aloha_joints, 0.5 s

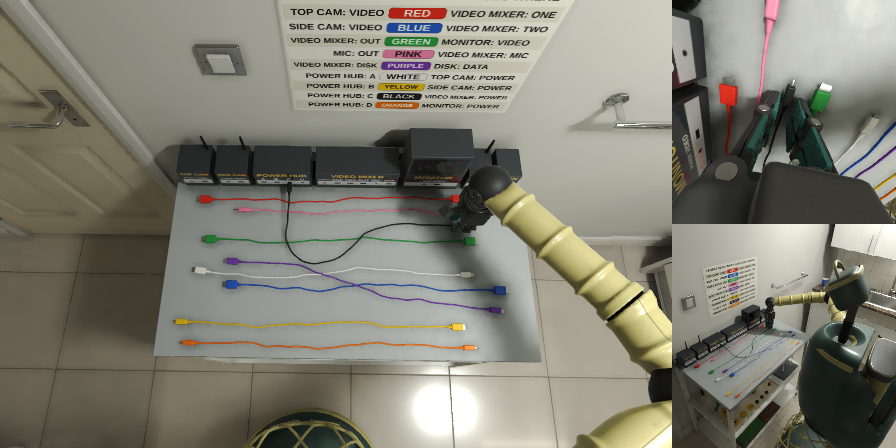R joints 97 64 72 98 -89 -78 128, 744 -452 31, 1 -1 -100, -100 8 -1, 20. Torso joints 616. Base. Camera 371 -115 1119, 33 -1 -94, -4 -100 0
[1.692, 1.117, 1.255, 1.702, -1.554, -1.356, 2.230, 0.18, 0.616, 0.000, 0.000, 0.000]

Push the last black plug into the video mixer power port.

[1.681, 1.112, 1.243, 1.697, -1.561, -1.335, 2.230, 0.18, 0.616, 0.000, 0.000, 0.000]
